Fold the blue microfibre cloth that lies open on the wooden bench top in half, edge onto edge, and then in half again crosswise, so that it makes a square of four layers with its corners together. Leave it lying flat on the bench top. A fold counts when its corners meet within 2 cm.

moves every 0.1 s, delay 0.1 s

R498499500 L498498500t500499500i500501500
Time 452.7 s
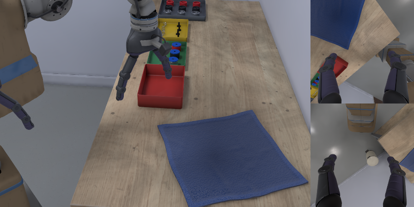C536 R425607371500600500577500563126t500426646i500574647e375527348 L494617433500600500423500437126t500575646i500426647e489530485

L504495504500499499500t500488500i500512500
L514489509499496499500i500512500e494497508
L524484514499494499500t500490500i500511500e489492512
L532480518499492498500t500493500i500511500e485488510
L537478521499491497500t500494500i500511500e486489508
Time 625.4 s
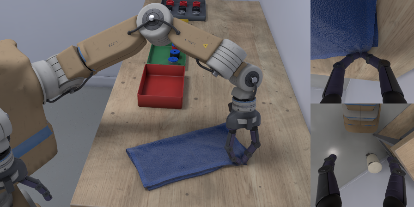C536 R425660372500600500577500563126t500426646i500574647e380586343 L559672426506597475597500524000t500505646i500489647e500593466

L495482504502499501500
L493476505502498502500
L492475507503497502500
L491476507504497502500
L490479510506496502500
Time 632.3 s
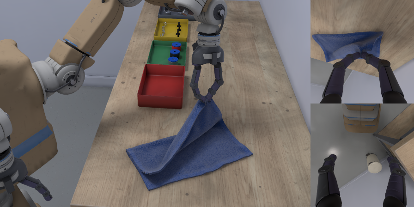C536 R425660372500600500577500563126t500426646i500574647e380586342 L536642457502597477593507536000t500505646i500489647e478574490

hold
hold
hold
hold
hold
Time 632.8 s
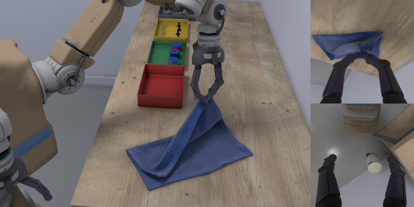C536 R425660371500600500577500563126t500426646i500574647e380586342 L536642457502597477593506536000t500505646i500489647e478574489

hold
hold
hold
hold
L504502496
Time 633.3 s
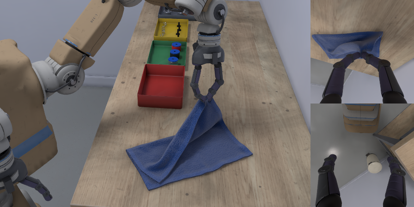C536 R425660372500600500577500563126t500426646i500574647e380586342 L536642457502597477593506536000t500505646i500489646e478574489

L510507490
L515511486
L516512485500500499500
L516513484
L515514484
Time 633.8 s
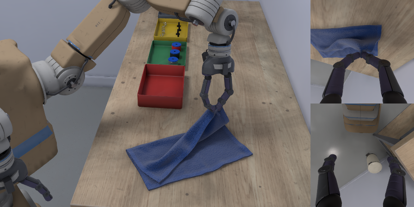C536 R425660371500600500577500563126t500426646i500574647e380586342 L543648451502597477593506536000t500505646i500489646e484577484

L515515484
L515516484
L513516484
L513517484
L512517484
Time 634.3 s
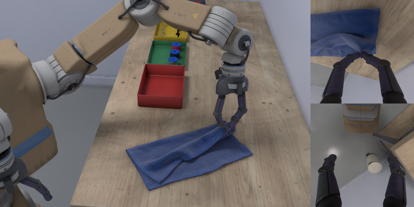C536 R425660371500600500577500563126t500426646i500574647e380586342 L552657442502597478593506535000t500505646i500489646e492583475

L511517484
L509518483
L506518483
L502515486
L499510491
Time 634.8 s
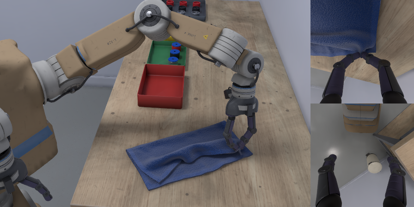C536 R425660371500600500577500563126t500426646i500574647e380586342 L558668433502597478593506536000t500505646i500489646e498590467

L498505496
hold
L498498500500500499500
L498498500
hold
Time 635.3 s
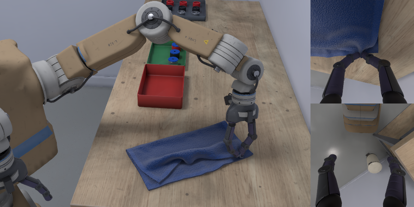C536 R425660371500600500577500563126t500426646i500574647e380586342 L558670431503597477593506536000t500505646i500489646e499591466

Lt500470479i500545468
L500498501t500481487i500533479
L501498501t500504497i500507495
L502498502t500521500i500486500
L502498502t500522501i500481501
L502497502t500518501i500480502
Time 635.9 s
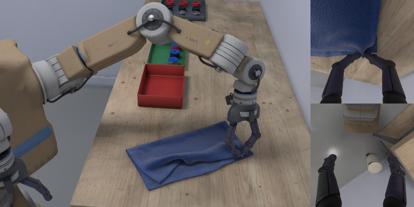C536 R425660371500600500577500563126t500426646i500574647e380586342 L559670431503597477593505536017t500519645i500485645e500592466

L501497502t500506500i500491501
L500497501
Lt500499500
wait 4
L497498501
hold
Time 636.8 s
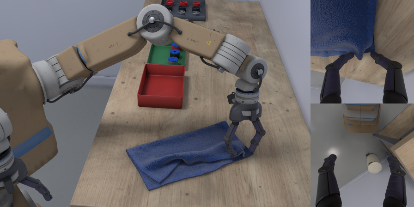C536 R425660371500600500577500563126t500426646i500574647e380586342 L560670432503597477593505536041t500529646i500471647e500592465

hold
hold
L496500499
L494502498
hold
L497499500
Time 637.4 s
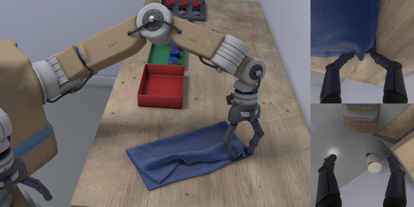C536 R425660371500600500577500563126t500426646i500574647e380586342 L559671431503597478593505536041t500529646i500471647e500592466

hold
hold
Lt500496500i500505500
hold
Lt500496500i500505500
Lt500496500i500505500
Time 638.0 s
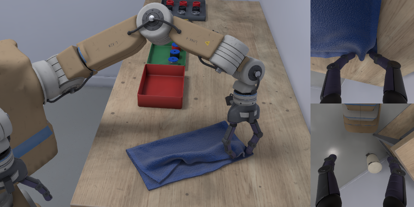C536 R425660371500600500577500563126t500426646i500574647e380586342 L559671431503597477593505536033t500525646i500475647e500592466

Lt500496500i500505500
Lt500496500i500505500
Lt500496501i500506500
Lt500496501i500506500
Lt500495500i500506500
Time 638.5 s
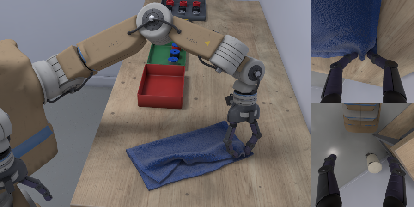C536 R425660371500600500577500563126t500426646i500574647e380586342 L559671431503597477593505536020t500519646i500483647e500592466

Lt500494500i500506500
Lt500494500i500506500
Lt500494500i500506500
Lt500494499i500506499
Lt500493499i500507499
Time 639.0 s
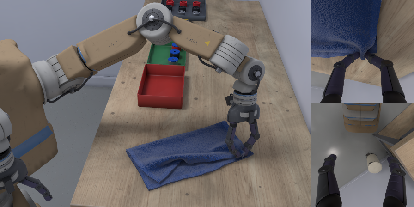C536 R425660371500600500577500563126t500426646i500574647e380586342 L559671431503597477593505536006t500511647i500489648e500592466

Lt500493499i500508498
Lt500492496i500514494
Lt500479489i500532482
Lt500469480i500546467
Lt500467478i500548463
hold
Lt500468479
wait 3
L497494500501500498500
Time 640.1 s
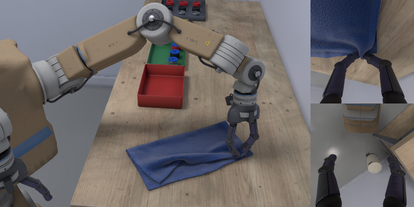C536 R425660371500600500577500563126t500426646i500574647e380586342 L559671431503597477593505536001t500508646i500490648e500592466

L496491500503500496500
L496488500506500494500
L496488499508500492500
L496491499508500488500
L496495499508500484500
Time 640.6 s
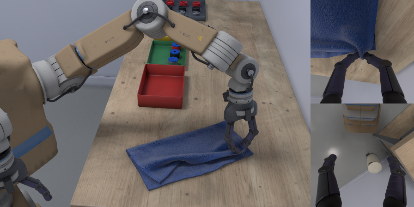C536 R425660371500600500577500563126t500426646i500574647e380586342 L558667431513598487593492536001t500508646i500490648e497587466

L497497500507500482500
L497497500507500482500i500547464
L497498500507500482500
L497499499507500482500e500500500
L496502499507500483500e504505498
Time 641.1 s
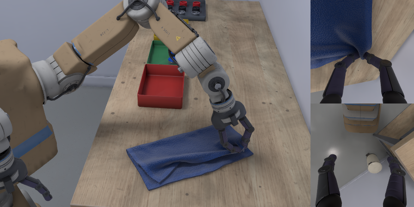C536 R425660371500600500577500563126t500426646i500574647e380586342 L558666431544590499585459532001t500508646i500490647e492581469

L496503499506500486500e506507495
L497501500504500491500
L498499500
hold
hold
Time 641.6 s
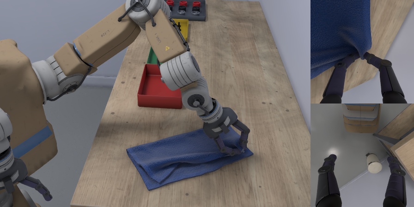C536 R425660371500600500577500563126t500426646i500574647e380586343 L558667431558581506577443529001t500508646i500491647e494583468

L496498499
L494498499e503505502
L493498499e504507503
L494499499e504505502
hold
hold
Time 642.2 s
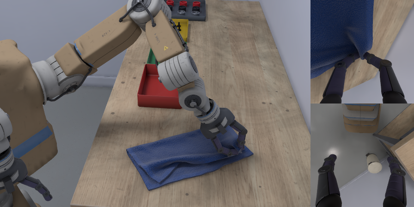C536 R425660372500600500577500563126t500426646i500574647e380586343 L556667430558581506577443529001t500508646i500491647e495585470

L498498500500500500500
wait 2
L499497501t500468479i500546465
L499495501t500478486i500535477
L498495500t500498496i500510493
L498495500t500512500i500490499
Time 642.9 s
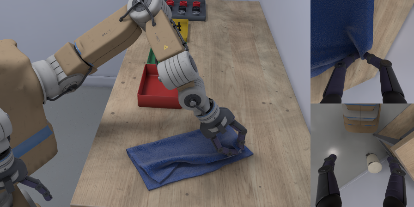C536 R425660371500600500577500563126t500426646i500574647e380586342 L556666430558581505577443529001t500509646i500491647e495584470

L499495500t500514500i500486500
Lt500513501i500484501
Lt500505500i500492501
Lt500500501i500498500
Lt500498500i500501500
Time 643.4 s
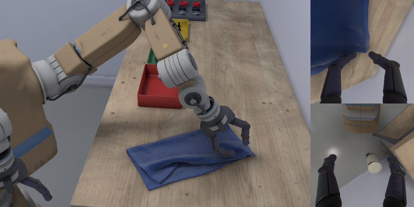C536 R425660371500600500577500563126t500426646i500574647e380586342 L556665430558581505577443529031t500524646i500477646e494584470

hold
L498497500t500506500i500494500
L498490500t500513500i500488500
L497483500
L493477499498502503500
L487475497497504507500
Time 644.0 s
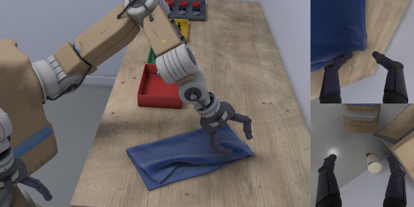C536 R425660371500600500577500563126t500426646i500574647e380586342 L555661430558581505577443529051t500535646i500467647e493582470

L477480494495506511500
L468490491494507514500
L461496489494508516500
L457500488494508516500
L454501486493508516500
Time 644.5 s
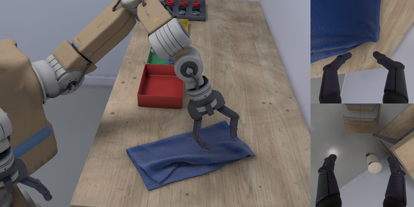C536 R425660372500600500577500563126t500426646i500574647e380586342 L540655425538592490591465523054t500536646i500465647e489580479

L454502486493507515500
L454504486494506513500
L454507486496505511500
L454509486496505510500
L457510487496505510500
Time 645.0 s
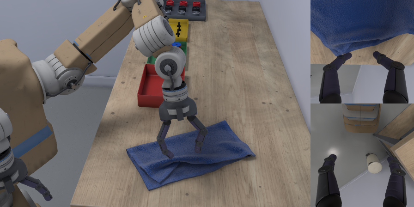C536 R425660372500600500577500563126t500426646i500574647e380586342 L516658417514596477598489514054t500536646i500465647e489583485

L463510490497504508500
L474507493498503506500
L485503496
L494500498
hold
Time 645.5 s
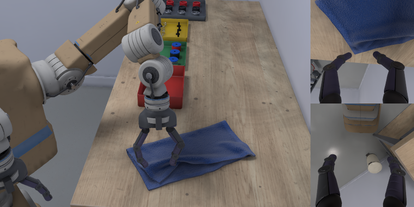C536 R425660371500600500577500563126t500426646i500574647e380586342 L502662413503596473600500509054t500536646i500465647e491585485

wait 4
L499499500
hold
hold
hold
L499503499499501500500
L499507498499502500500
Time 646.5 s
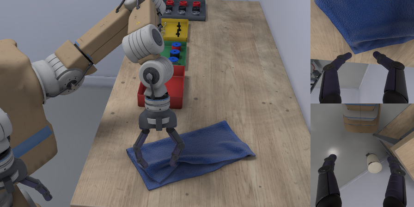C536 R425660371500600500577500563126t500426646i500574647e380586342 L502663412503596473600500509054t500536646i500465647e491586485

L499510499500502500500
L499511499500502500500
L498512499
L498512500
L498509501
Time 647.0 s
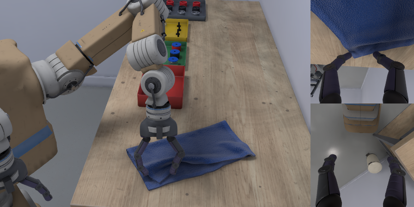C536 R425660371500600500577500563126t500426646i500574647e380586342 L502669411501596472600500506054t500536646i500465647e493588484

L499505500
L499502500
hold
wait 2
Lt500495500i500505500
hold
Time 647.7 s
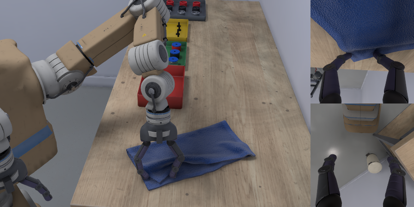C536 R425660371500600500577500563126t500426646i500574647e380586342 L502672412501596472600500506054t500536646i500465647e494589484

Lt500495500i500505500
Lt500495500i500505500
Lt500495500i500505500
Lt500495500i500505500
Lt500495500i500505500
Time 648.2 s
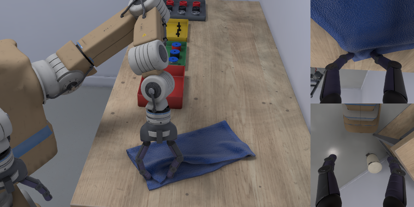C536 R425660371500600500577500563126t500426646i500574647e380586342 L502672412501596472600500506039t500528646i500472647e494589484

Lt500495500i500505500
Lt500495500i500505500
Lt500495500i500505500
Lt500495500i500505500
Lt500495500i500505500
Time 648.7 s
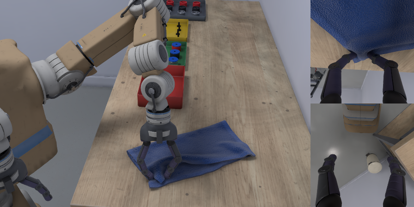C536 R425660371500600500577500563126t500426646i500574647e380586342 L502672412501596472600500506024t500520646i500479647e494589484

Lt500494500i500505500
Lt500494500i500505500
Lt500494500i500505500
Lt500494500i500506500
Lt500494500i500506500
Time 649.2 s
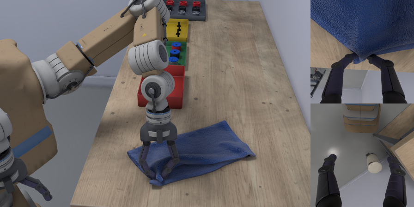C536 R425660371500600500577500563126t500426646i500574647e380586342 L502672412501596472600500506010t500512647i500485647e494589484

Lt500493499i500507499
Lt500492499i500508499
Lt500490496i500513495
Lt500478488i500532483
Lt500468479i500546468
Lt500466476i500548464
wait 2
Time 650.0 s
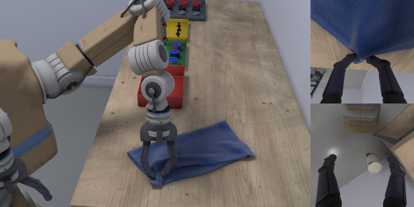C536 R425660372500600500577500563126t500426646i500574647e380586342 L502672412501596472600500506003t500507647i500488648e494589484

L498497500t500471480i500544469
L498495500t500489491i500523486
L498495500t500513498i500495497
L499495500t500520499i500484499
L499492500t500521501i500481501
L499487501t500512501
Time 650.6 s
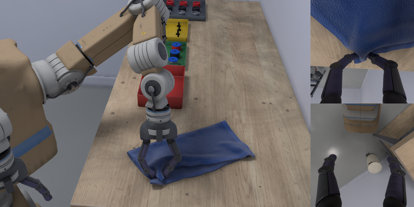C536 R425660371500600500577500563126t500426646i500574647e380586342 L502670412501596472600500506026t500523645i500480646e494589484

L500480501500499500500t500503500i500495500
L504474503500497500500t500499500e494494502
L515473507501494500500i500501500e495495503
L527476511501491500500
L536483514501489500500
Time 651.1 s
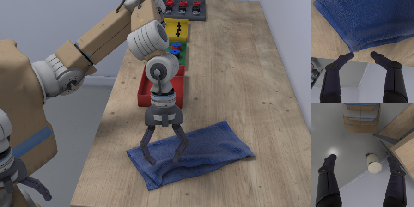C536 R425660371500600500577500563126t500426646i500574647e380586343 L507659414503596473599500512041t500529646i500472646e491586486

L541490516501490500500
L543495517501490499500
L543497517501491499500
L543498518502491499500
L543500518502491499500
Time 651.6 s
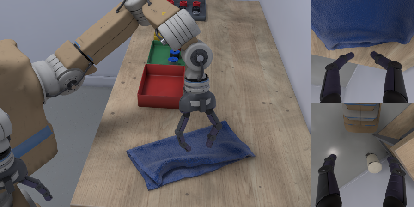C536 R425660372500600500577500563126t500426646i500574647e380586342 L530655422507596474595501530040t500529646i500472646e491585485

L543501517501492499500
L543503517501492499500
L543505518501492499500
L541506517501492499500
L534505514501494498500
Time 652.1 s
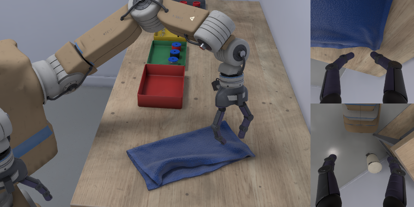C536 R425660372500600500577500563126t500426646i500574647e380586342 L554658432510597477590501544040t500529646i500472646e495586475

L523504509501496498500
L512502505
L503499502
hold
hold
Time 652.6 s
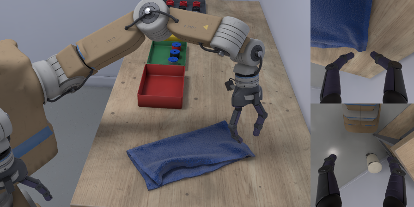C536 R425660371500600500577500563126t500426646i500574647e380586342 L563659436512597479588500548040t500529646i500472646e498589467

hold
hold
L493499499500501500500t500495500i500505500
L488499498499503501500
L486500497499504501500t500495500i500505500
L485501497499504502500t500495500i500505500
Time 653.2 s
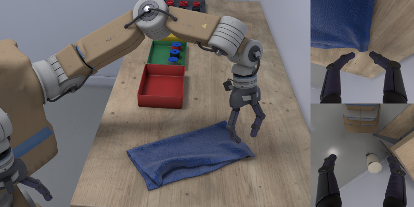C536 R425660371500600500577500563126t500426646i500574647e380586342 L561659435511597478589500547033t500525646i500475646e497589469

L486502497499505502500t500495500i500504500
L486503497499505501500t500495500i500505500
L487504497499505501500t500495500i500504500
L488506498499505502500t500495500i500505500
L491508498t500495500i500505500
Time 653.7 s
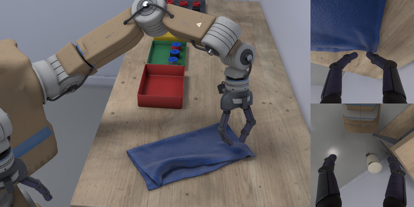C536 R425660371500600500577500563126t500426646i500574647e380586342 L554662433507597476592503539019t500517646i500482646e497589474

L492509498t500495500i500505500
L494509499t500495500i500505500
L496508499t500495500i500505500
Lt500495500i500505500
L498500500t500495500i500505500
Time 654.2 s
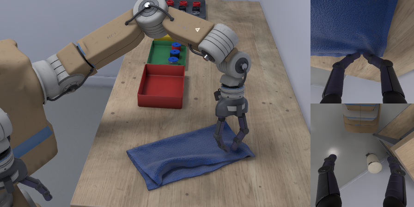C536 R425660372500600500577500563126t500426646i500574647e380586342 L551667432505597475593505536004t500509646i500489647e497591476

Li500505500
Lt500497499i500505498
Lt500493497i500510496
L498501501t500496498i500506497
L498503501
L498504501
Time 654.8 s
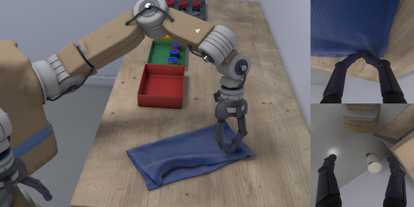C536 R425660371500600500577500563126t500426646i500574647e380586342 L551668432505597475593505536000t500505646i500493647e498591477

L498504501
L498504501
L499503501i500505498
L499503500t500488494i500518491
L498504500t500477486i500533478
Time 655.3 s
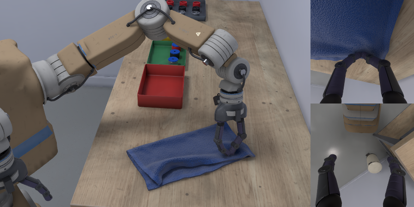C536 R425660372500600500577500563126t500426646i500574647e380586342 L551671432505597475593505536000t500505646i500493647e498593477

L498504501t500470479i500542467
L498498500
hold
hold
hold
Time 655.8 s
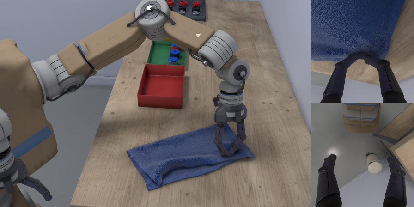C536 R425660371500600500577500563126t500426646i500574647e380586342 L551672432505597475593505536000t500503645i500494646e498593477

L498498501
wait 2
L501499497500502498500
L504499493499503497500
L506498488497504496500
L506497487496504495500
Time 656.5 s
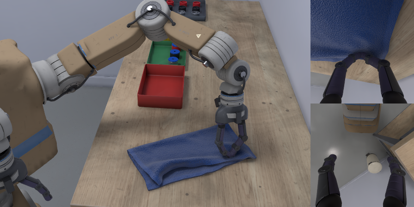C536 R425660372500600500577500563126t500426646i500574647e380586342 L552672431506596474594503534000t500503645i500494646e499593477

L506496486497505495500
L506496485497505494500
L504496484497505494500
L502495484497505494500
L501496484498505495500
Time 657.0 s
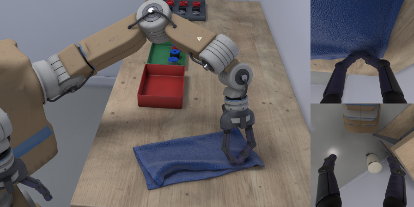C536 R425660371500600500577500563126t500426646i500574647e380586342 L557671423512594468597496526000t500503645i500494646e499594475

L501497484498505495500
L501498485498505495500
L499499487498504496500
L498499493
L498498498499501499500
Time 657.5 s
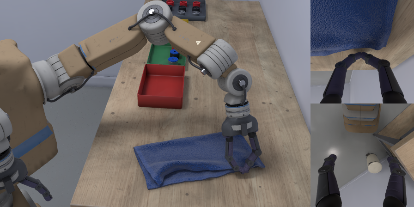C536 R425660371500600500577500563126t500426646i500574647e380586342 L558671414517592464598488517000t500503645i500494646e500594473

hold
Lt500474482i500539470
Lt500478485i500535475
L500492500500501501500t500488491i500524484
L502485501500502503500t500509498i500499496
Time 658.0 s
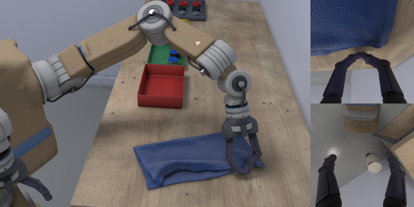C536 R425660372500600500577500563126t500426646i500574647e380586342 L558670414518591463598488516000t500503645i500494646e500594473

L508482505500503505500t500525501i500478501
L513483508501504506500t500526502i500474503
L516488510501505507500t500518502i500479503
L516492512500504506500t500506501i500491501
L513497513500503503500
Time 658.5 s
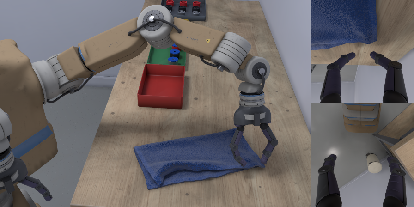C536 R425660371500600500577500563126t500426646i500574647e380586342 L564664417506593463599497510041t500530646i500473647e501594462

L510501512t500499500
L505502508i500501500
Lt500499500
Lt500499500
Lt500499500
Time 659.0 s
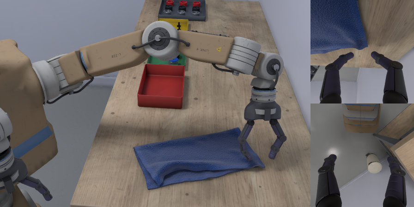C536 R425660372500600500577500563126t500426646i500574647e380586342 L569664421503593463600500507043t500530646i500471647e503600457

Lt500499500
Lt500499500i500501500
hold
L496498501
hold
L497498500
hold
